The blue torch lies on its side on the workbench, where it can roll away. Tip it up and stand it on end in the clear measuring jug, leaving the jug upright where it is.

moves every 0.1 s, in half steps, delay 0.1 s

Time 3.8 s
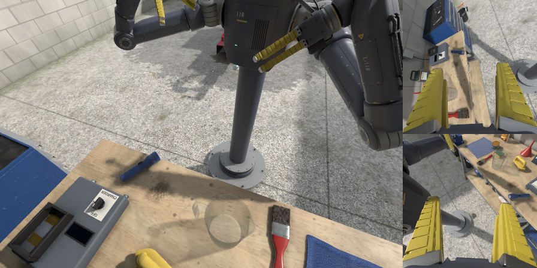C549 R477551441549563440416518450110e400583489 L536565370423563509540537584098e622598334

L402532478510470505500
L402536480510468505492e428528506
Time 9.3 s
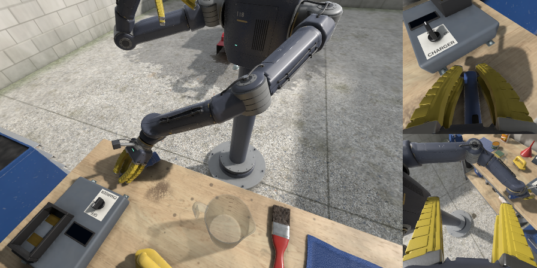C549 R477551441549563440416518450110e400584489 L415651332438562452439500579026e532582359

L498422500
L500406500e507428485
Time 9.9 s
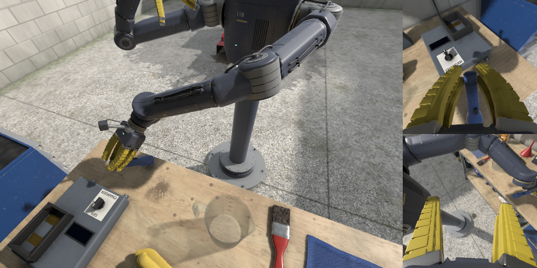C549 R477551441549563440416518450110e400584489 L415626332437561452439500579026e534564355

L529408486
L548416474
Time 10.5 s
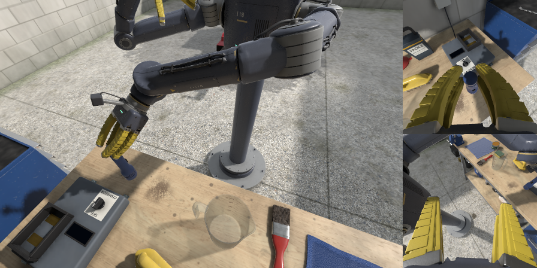C549 R477550441549563440416518450110e400584489 L428600325437561451439500579026e549545347

L583448457498500502500e589462466
L584452455498500504500e592468468
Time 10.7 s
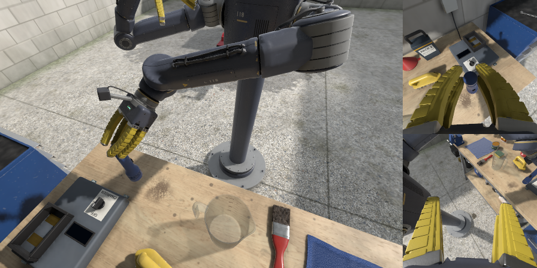C549 R477550441549563440416518450110e400584489 L436593321437560451439500579026e558540343

L588456454498500502500e594474472
L588462452498500502500e594480474
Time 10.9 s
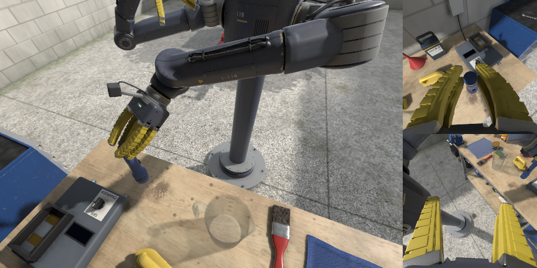C549 R477550441549563440416518450110e400584489 L445588316436558451439500579026e568536339

L590466452498500502500e596484478
L590472452498500502500e597488482
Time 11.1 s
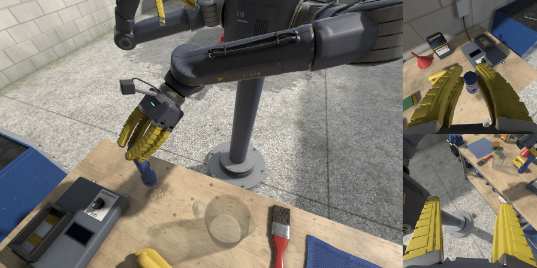C549 R477550441549563440416518450110e400584489 L455584311435557450439500579026e578534336

L592476452498500502500e597494486
L592480452498500502500e597498488
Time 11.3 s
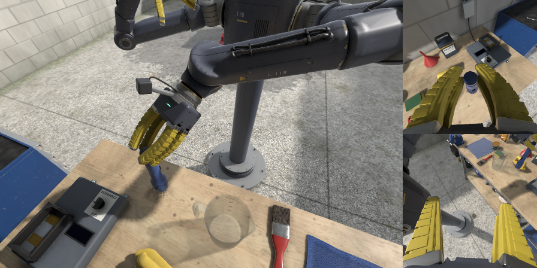C549 R477550441549563440416518450110e400584489 L464581306435556450439500579026e588533334

L594484452496500504500e600502492
L594488452
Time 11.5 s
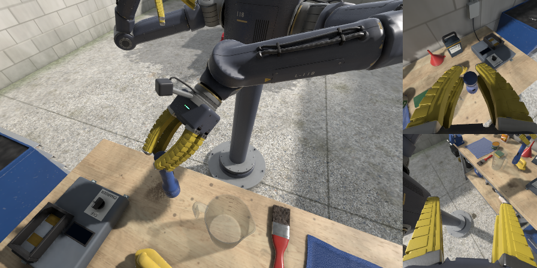C549 R477550441549563440416518450110e400584489 L474579301434556449439500579026e598533333

L594490452498500502500
L592496452
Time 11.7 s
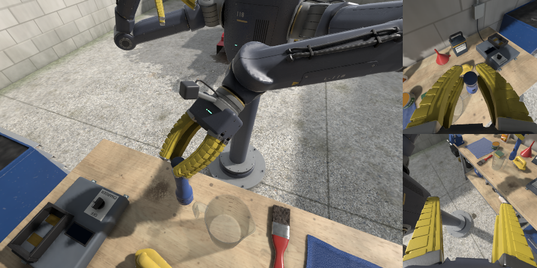C549 R477550441549563440416518450110e400584489 L484577296433554449439500579026e609533332

L586500455e581510507
L573502462e565506509
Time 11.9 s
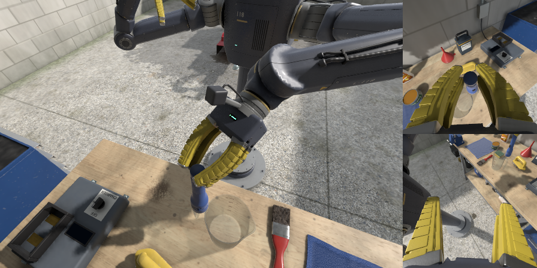C549 R477550441549563440416518450110e400584489 L494577291433553448439500579026e619535332

L558502471e551504508
L539500481e535504505
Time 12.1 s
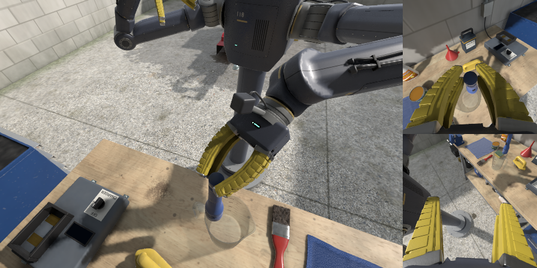C549 R477550441549563440416518450110e400584489 L502577287433553449439500579026e626536333

L523500488e520504504
Le510502501
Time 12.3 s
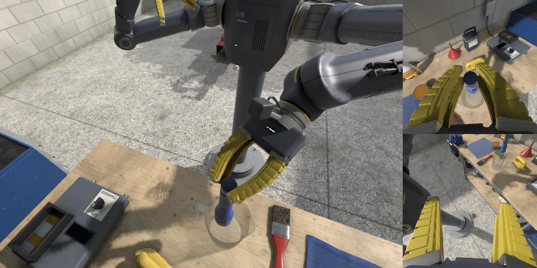C549 R477550441549563440416518450110e400584489 L507577285433553449439500579026e630536334

hold
L500500500
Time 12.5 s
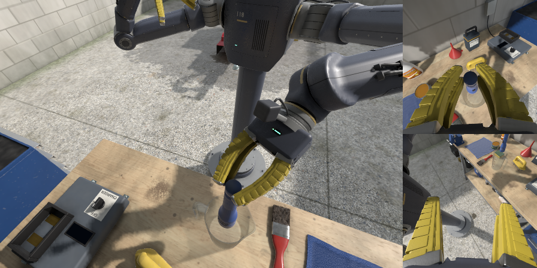C549 R477550441549563440416518450110e400584489 L508577284433553449439500579026e631537334

hold
hold
L502510504
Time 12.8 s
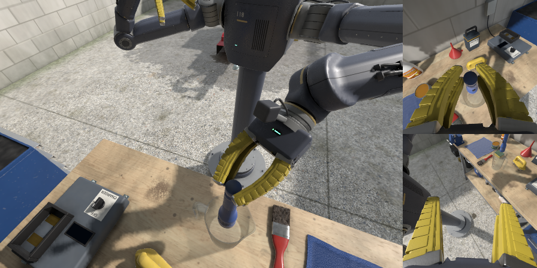C549 R477551441549563440416518450110e400584489 L508577284433553448439500579026e631537334

L502522506
L502546506
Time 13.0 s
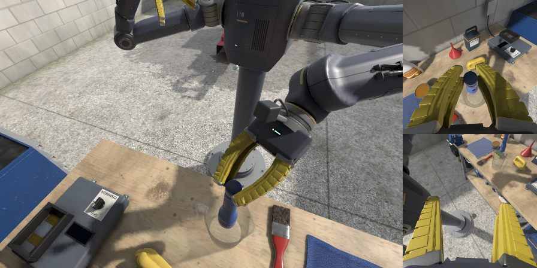C549 R477551441549563440416518450110e400584489 L508578284433554448439500579026e631537334

L501566506502500498500e495528492
L500584504504500496500e489530491
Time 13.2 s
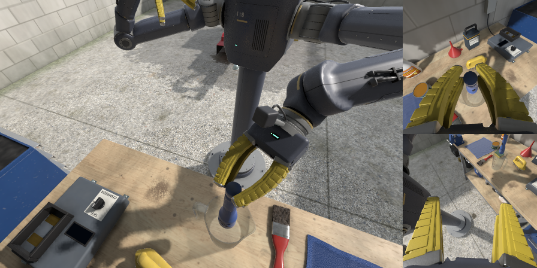C549 R477550441549563440416518450110e400584489 L509582285433554448439500579026e632540333

L496588500505500494500
L496588498503500494500
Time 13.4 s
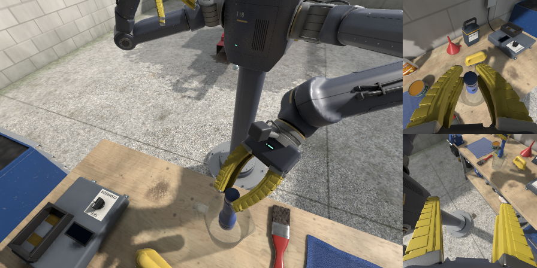C549 R477550441549563440416518450110e400584489 L509591285434555449439500579026e631543332

L496582496504500496500
L498572500e489538493
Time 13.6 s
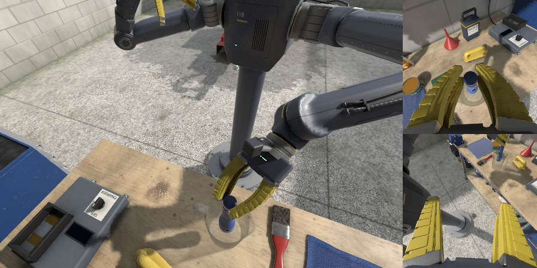C549 R477551441549563440416518450110e400584489 L508601285435557450439500579026e629548331

L500562500e492534495
L500548500e496530496
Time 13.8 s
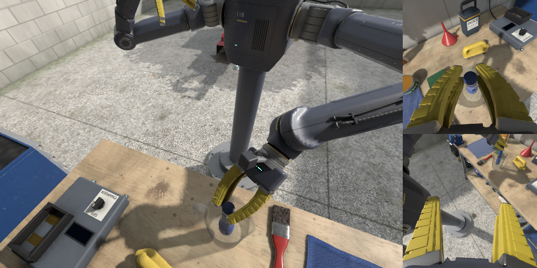C549 R477551441549563440416518450110e400584489 L508609285436559451439500579026e627552330

L500538500e496524496
L500524500
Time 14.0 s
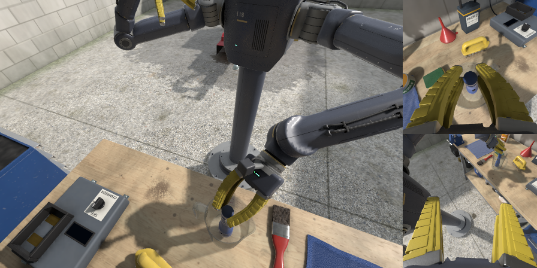C549 R477550441549563440416518450110e400584489 L508614285436558451439500579026e627556330

L500512502
L502508502
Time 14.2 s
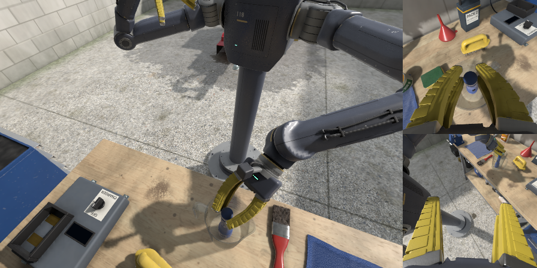C549 R477551441549563440416518450110e400584489 L507617284436558451439500579026e626557330

hold
hold
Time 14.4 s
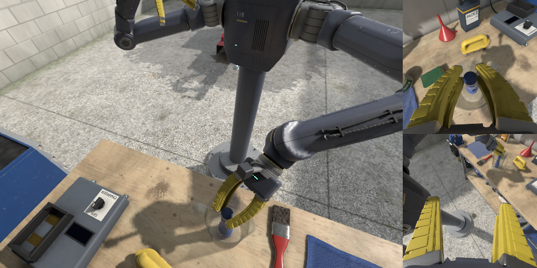C549 R477550441549563440416518450110e400584489 L508617285435558450439500579026e627558330

hold
L500508500500500498517
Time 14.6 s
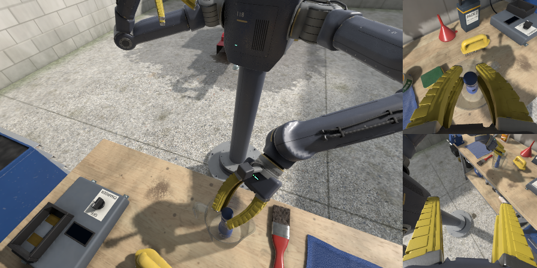C549 R477550441549563440416518450110e400584489 L508617285435558450439500579027e627558330

hold
hold
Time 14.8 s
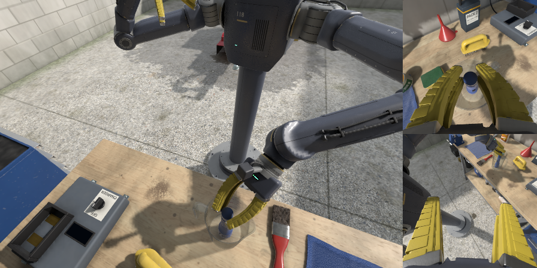C549 R477550441549563440416518450110e400584489 L508617285435558450439500579027e627558330

hold
hold
